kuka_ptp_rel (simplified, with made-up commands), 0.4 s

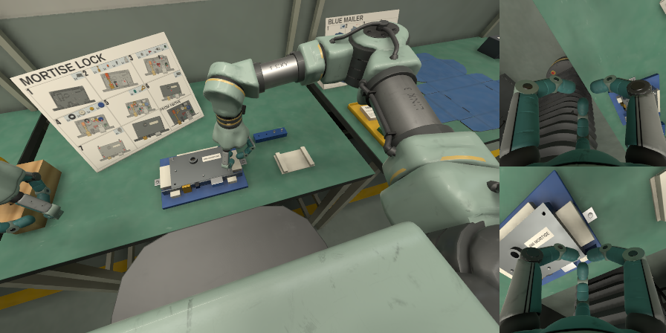R joints 95 26 -101 111 -119 96 29, 441 -75 75, 0 0 -100, -89 -45 0, 15, tips 0 -15 133, 13 8 132, -14 8 133. L joints 98 71 -83 131 -121 122 21, 347 329 169, 0 0 -100, 100 4 0, 25, tips 0 21 132, 18 -10 133, -18 -10 133. Torso joints 313. Base. Camera 94 -18 537, 54 -17 -82, -29 -96 0

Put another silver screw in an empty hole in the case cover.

R: PTP_REL {A1 0.04, A2 8.55, A3 -0.80, A4 -11.74, A5 1.51, A6 0.53, A7 -1.70}
R: GRIP(15.6)
L: PTP_REL {A1 -0.04, A2 0.17, A3 -0.02, A4 -0.05, A5 0.01, A6 -0.08, A7 -0.18}
L: GRIP(25.2)
